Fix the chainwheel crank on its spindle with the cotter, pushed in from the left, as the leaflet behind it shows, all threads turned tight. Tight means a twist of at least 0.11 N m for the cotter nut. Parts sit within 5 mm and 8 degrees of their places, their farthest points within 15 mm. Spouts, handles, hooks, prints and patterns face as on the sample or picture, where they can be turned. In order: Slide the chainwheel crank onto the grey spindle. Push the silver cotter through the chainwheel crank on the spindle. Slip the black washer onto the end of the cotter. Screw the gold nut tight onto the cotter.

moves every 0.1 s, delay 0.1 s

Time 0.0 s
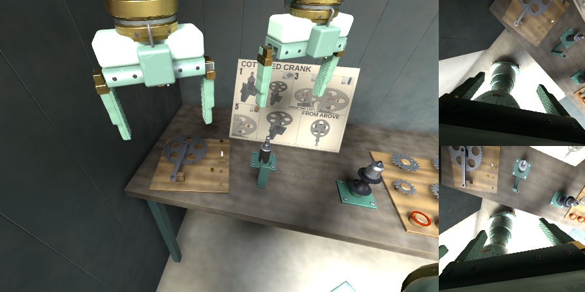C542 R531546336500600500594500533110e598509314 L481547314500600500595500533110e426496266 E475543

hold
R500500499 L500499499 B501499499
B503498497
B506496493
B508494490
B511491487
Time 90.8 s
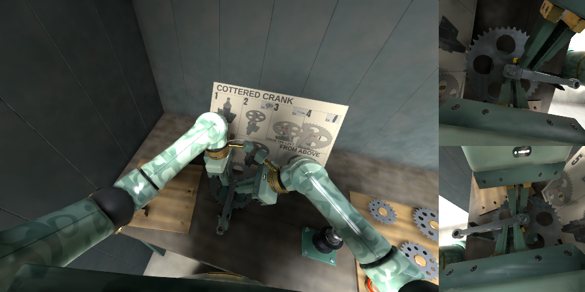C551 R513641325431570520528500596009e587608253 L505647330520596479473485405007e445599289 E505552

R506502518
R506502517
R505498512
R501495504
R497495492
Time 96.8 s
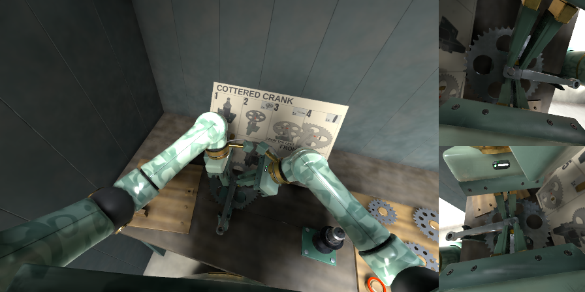C552 R513640327432570520528500596010e588607253 L506647330520596479472485405007e445599289 E505552

R498505492
R501504504
R504502516
R507501523
R506503519
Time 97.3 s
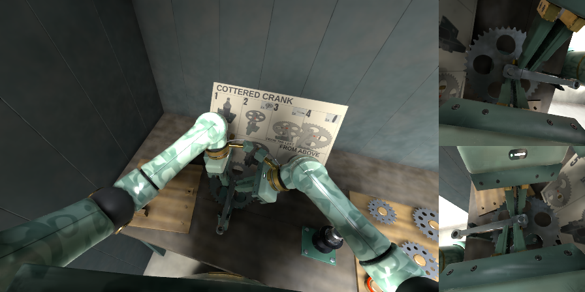C551 R513641327431570519527501596008e587607255 L505647330520596479473485405007e445599289 E505552

hold
hold
R501498504
R502495503501501497500
R503496501500501492500
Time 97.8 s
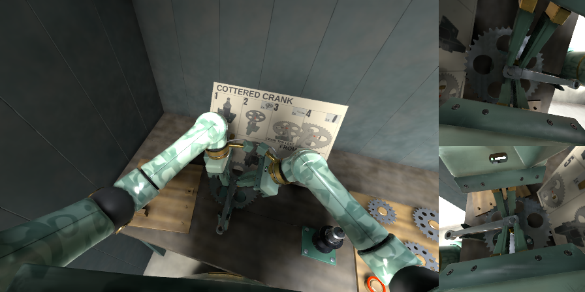C552 R515641330432571519528501596010e588607257 L506647330520596479473485405007e445599289 E505552

R504501496499500488506
R505505494499500484500
R506506495499501483503
R505506495498501483500
R503506496498501483500
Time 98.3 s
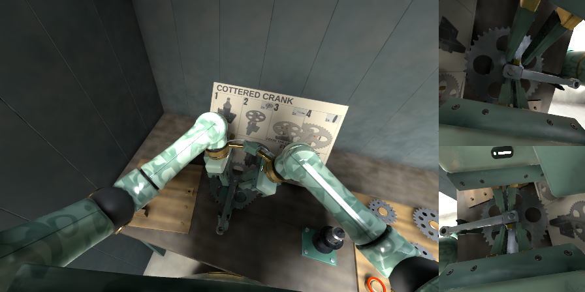C552 R517643328451585518528496596019e587605261 L506647330520596478472485405007e445599289 E505552

R501507498497501483500e485499514
R499507500498501484500
R499505501498500488500
R499503501499500492500
hold
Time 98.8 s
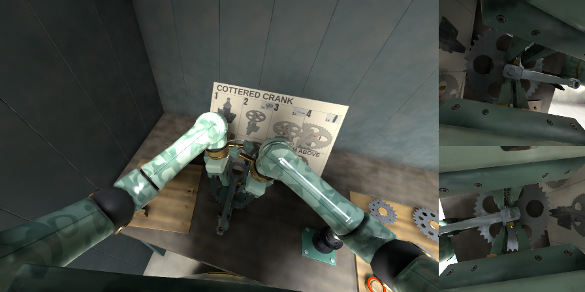C552 R517646327475596515528492596019e580604268 L506647329520596478472485405007e445599288 E505552

hold
hold
R499500499
R498500499500500500496
R498500499
R499500499500500500496
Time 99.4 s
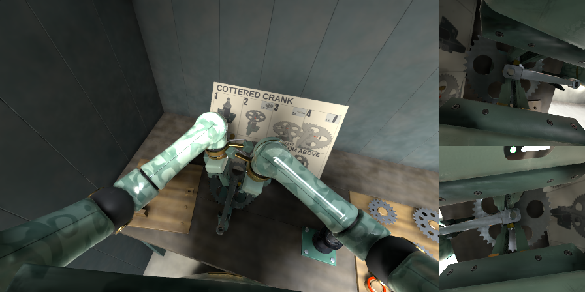C552 R516646327477596516528491596015e580604268 L506647330520596478472485405007e445599289 E505552

hold
R500500500500500500497
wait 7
R500500500494500502500
R500500500489500504500
R500500500486500504500
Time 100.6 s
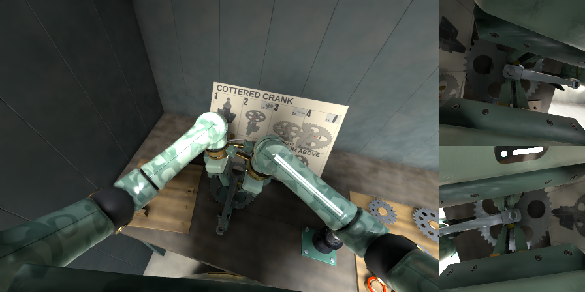C552 R516646327475596508527500596012e579603270 L506647330520596478472484405007e445599289 E505552

R500499500486501504497
R500499500486501504500
R500499500487500504500
R500499500487500504500
R500499500487501504500
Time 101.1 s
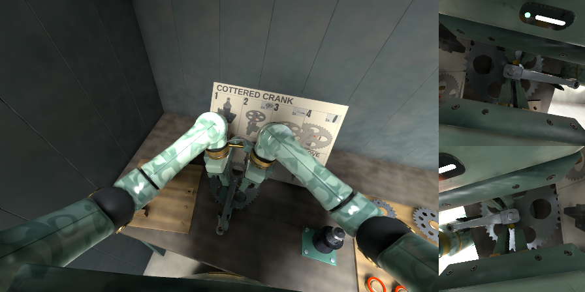C552 R516646327468593483526526593012e576599277 L506647329520595478473484405007e445599289 E505552

R500499500492501503500
hold
hold
R500499501500501500507 L500500499500500500510
L500500499500500500509
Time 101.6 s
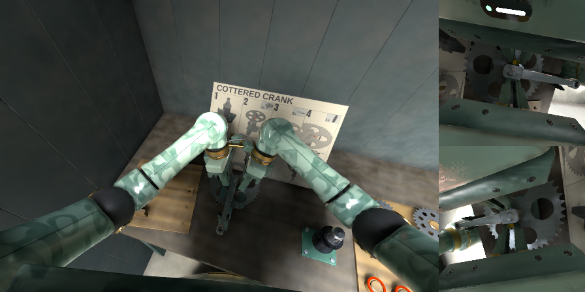C552 R516646327466591477526533591019e575598279 L506647329520595478472484405017e445599289 E505552

hold
hold
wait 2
L500499500
R501498500501500502500 L499496501
R503496500503501505500 L498491502
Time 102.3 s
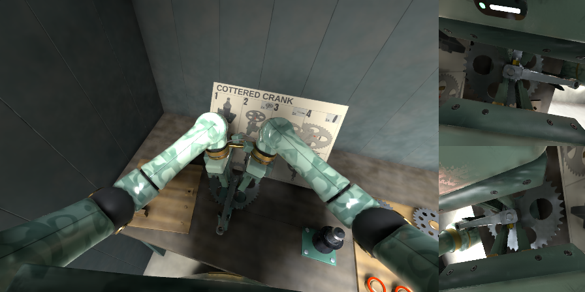C552 R516646327465591477526533591019e575598279 L505646329520596478472484405016e445599289 E505552

R504493500507503508500 L496485503501500499500
R505490499510504511504 L494480504501500499506e494499503
R505488498512503512500 L489478504503500499500e490499502
R505486498514503512507 L487479504504500499503
R504485497515502511500 L489485503504500499500
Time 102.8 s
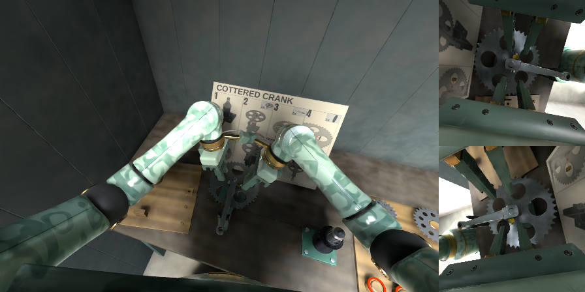C552 R519641327448585496526521594026e584603267 L501636332522596483472489405024e440598290 E505552

R504486496515502511503e509513467 L493491501
R504486496514502511500 L497495500501500500500
R504487496513502510500
R503489497511501508500
R502493498507501505500
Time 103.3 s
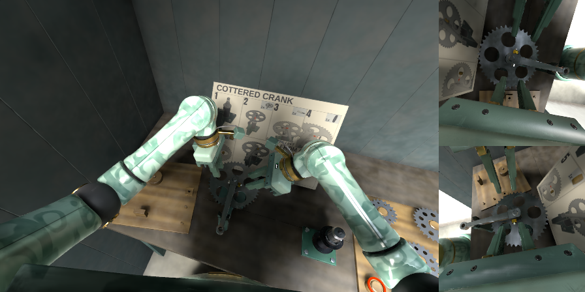C552 R521633325433573517527502596029e588608251 L499634332522596485472491404024e437598290 E505552

R500497499503501502500
R500499500
hold
hold
hold
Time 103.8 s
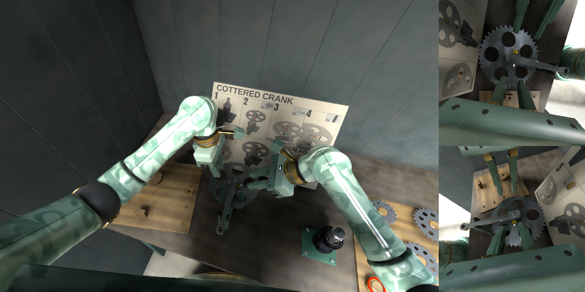C552 R521633325432571520528500596029e588608250 L499634332522596485472491404024e437598290 E505552

hold
hold
hold
hold
hold
